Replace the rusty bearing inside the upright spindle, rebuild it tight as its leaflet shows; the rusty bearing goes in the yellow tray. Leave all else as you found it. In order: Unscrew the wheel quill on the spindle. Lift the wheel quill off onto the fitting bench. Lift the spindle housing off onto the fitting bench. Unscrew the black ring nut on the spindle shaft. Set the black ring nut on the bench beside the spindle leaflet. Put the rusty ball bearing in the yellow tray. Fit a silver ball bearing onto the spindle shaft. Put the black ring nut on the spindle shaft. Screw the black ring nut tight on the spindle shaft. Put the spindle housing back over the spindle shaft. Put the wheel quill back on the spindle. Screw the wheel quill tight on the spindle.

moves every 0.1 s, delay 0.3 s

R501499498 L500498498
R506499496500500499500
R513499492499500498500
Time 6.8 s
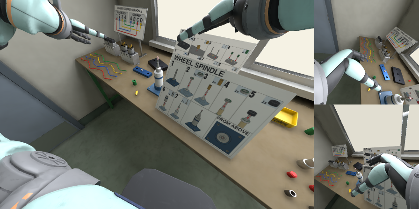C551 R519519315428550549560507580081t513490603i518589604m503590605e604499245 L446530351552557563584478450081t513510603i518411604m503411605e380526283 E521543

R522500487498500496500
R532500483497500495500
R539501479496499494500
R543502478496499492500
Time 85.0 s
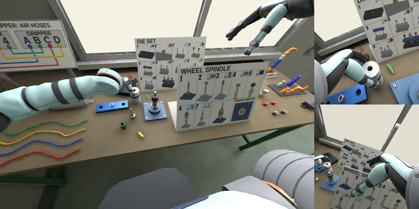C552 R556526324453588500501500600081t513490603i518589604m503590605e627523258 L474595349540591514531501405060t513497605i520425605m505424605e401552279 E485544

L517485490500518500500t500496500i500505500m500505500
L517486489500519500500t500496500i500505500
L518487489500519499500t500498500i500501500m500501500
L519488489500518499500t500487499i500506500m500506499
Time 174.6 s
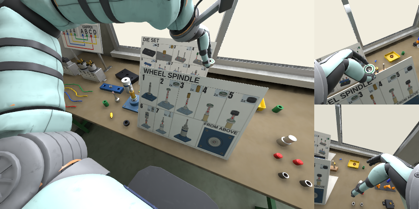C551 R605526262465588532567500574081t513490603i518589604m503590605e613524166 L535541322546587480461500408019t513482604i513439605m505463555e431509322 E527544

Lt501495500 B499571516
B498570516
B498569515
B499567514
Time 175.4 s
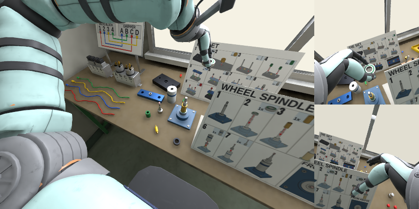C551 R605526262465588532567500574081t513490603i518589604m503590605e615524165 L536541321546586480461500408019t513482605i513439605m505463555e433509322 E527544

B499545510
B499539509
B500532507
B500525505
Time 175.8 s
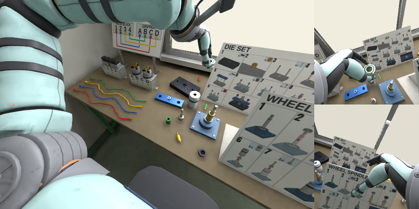C551 R605526262465588532567500574081t513490603i518589604m503590605e615524165 L536541321546586480461500408019t513482605i513439605m505463555e433509322 E527544

B500518504
B500510503
hold
hold
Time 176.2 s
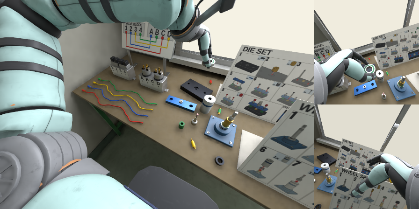C551 R605526262465588532567500574081t513490603i518589604m503590605e615524165 L536541321546586480461500408019t513482605i513439605m505463555e433509322 E527544

hold
E486500
E459500
E425500
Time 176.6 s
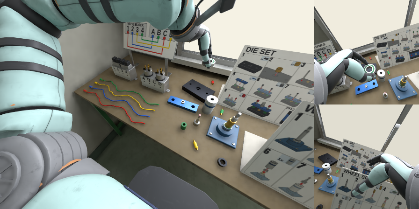C551 R605526262465588532567500574081t513490603i518589604m503590605e614524166 L535541321546587480461500408019t513482605i513439605m505463555e432509322 E527544

E395500
E378500
E378500
E394500
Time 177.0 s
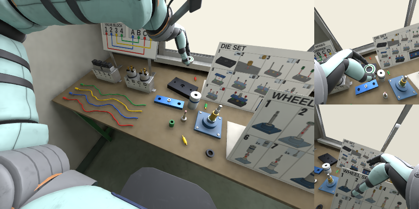C552 R593526288458588521546500589081t513490603i518589604m503590605e627523198 L510540328550586493486500401019t513482605i513439605m505463555e411508301 E512544

E426500
hold
hold
hold
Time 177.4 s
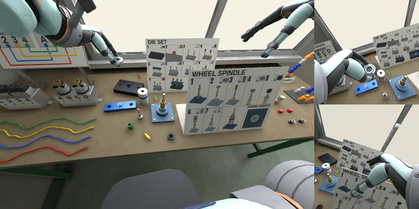C552 R555526324453588500500500600081t513490603i518589604m503590605e626523259 L464540322547587516533500406019t513482605i513439605m505463555e387508253 E484544

hold
hold
hold
hold
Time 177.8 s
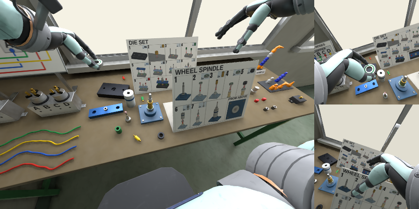C552 R550526327453588497495500600081t513490603i518589604m503590605e625524266 L459540319546587519538500408019t513482605i513439605m505463555e386509246 E481544

L504495500
L510493501
L519502504
L527514507
L532524509
L535530510t501493498i500506499
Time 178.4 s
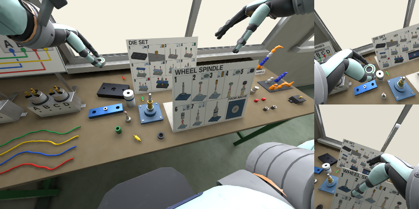C552 R550526327453588497495500600081t513490603i518589604m503590605e625524266 L463540321546587519538500408019t513482605i513439605m505463555e389507250 E481544

L535534509t501492498i500507499
L534536508t501491498i501509499m500500499
L532537508t500490498i501510498m500500498
L530537507t501489498i502512498
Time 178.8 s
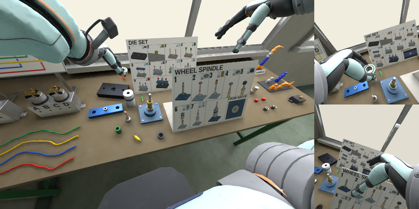C552 R550526327453588497495500600081t513490603i518589604m503590605e624524266 L478553325546587519538500408018t514481604i512439605m505463555e399510264 E481544

L526536506
L521531505501499499500
L514524502
L507516500
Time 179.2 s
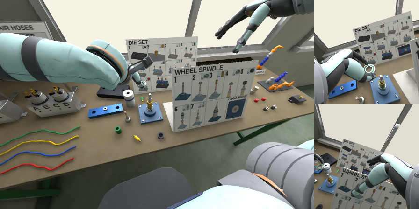C552 R550526327453588497495500600081t513490603i518589604m503590605e624523266 L492570329546587519538500408018t514481604i513439605m505463553e411518276 E481544

L502507499t500490498i500509498
L499501499500500500500t500494499i500506499
Lt500496499i500504499m500500501
hold
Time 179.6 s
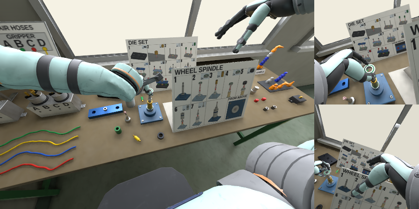C552 R550526327453588497495500600081t513490603i518589604m503590605e624523266 L496578330546586520539500408018t514481604i513439605m505463553e415523280 E481544

Lm500500502
hold
hold
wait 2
L499498498
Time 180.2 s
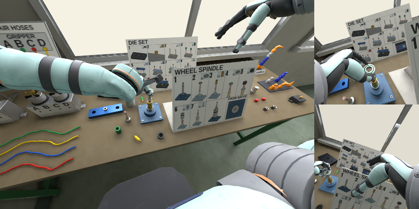C552 R550526327453588497495500600081t513490603i518589604m503590605e624523266 L496578330546586519539500408019t513482604i513439605m505463555e415523280 E481544

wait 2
L500502498
L501505497501500499500
L500506498
L499507498
L499510498
L499513499
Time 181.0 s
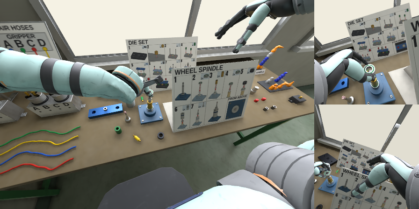C552 R550526327453588497495500600081t513490603i518589604m503590605e624524266 L496580329547586520539500408019t513482604i513439605m505463555e415525280 E481544

L499512499
L500511498
L500511498e504507503
L499511499
